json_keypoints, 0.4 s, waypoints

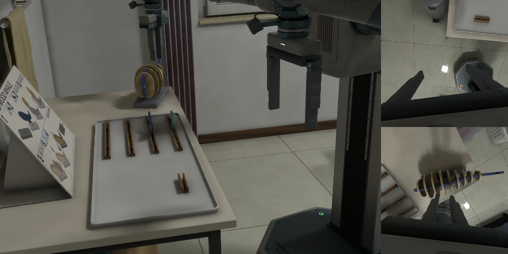R 449 -565 921, 0 -1 -100, -81 -59 1, 30. L 471 377 986, 0 0 -100, 0 -100 0, 128. Base. Camera 1045 1214 1353, -35 -86 -36, -92 39 -5
{"right": {"points": [449.5, -563.7, 1040.6, 469.5, -550.1, 920.5, 429.2, -579.4, 920.7]}, "left": {"points": [470.9, 376.8, 1105.5, 470.7, 303.0, 985.4, 470.6, 451.0, 985.6]}, "base": [0.0, 0.0, 0.000]}

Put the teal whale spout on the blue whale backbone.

{"right": {"points": [484.2, -407.2, 1006.3, 508.5, -402.0, 886.3, 460.0, -413.6, 886.3]}, "left": {"points": [471.0, 377.1, 1105.5, 470.7, 303.2, 985.4, 470.6, 451.2, 985.5]}}
